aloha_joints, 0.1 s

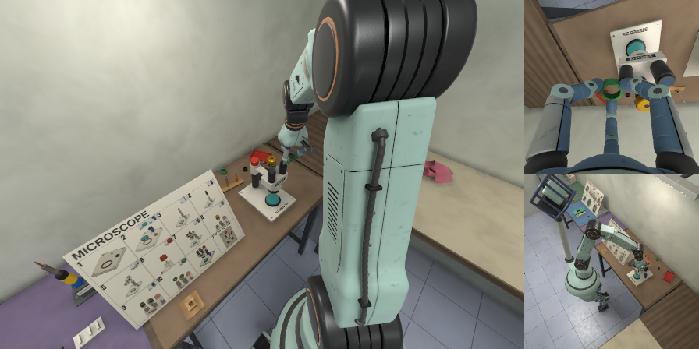R joints 40 11 110 2 44 -89, 354 -312 1066, 11 -15 -98, 67 74 -4, 28, tips 0 -22 146, 19 11 146, -20 11 146. Torso joints 290. Base. Camera 29 153 1543, 50 -49 -72, -70 -71 0
[0.701, 0.191, 1.914, 0.042, 0.766, -1.554, 0.20, 0.000, -0.022, 0.146, 0.019, 0.011, 0.146, -0.020, 0.011, 0.146, 0.290, 0.000, 0.000, 0.000]

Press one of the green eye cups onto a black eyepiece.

[0.691, 0.233, 1.783, 0.085, 0.982, -1.610, 0.10, 0.000, -0.014, 0.143, 0.009, 0.006, 0.142, -0.010, 0.006, 0.142, 0.290, 0.000, 0.000, 0.000]
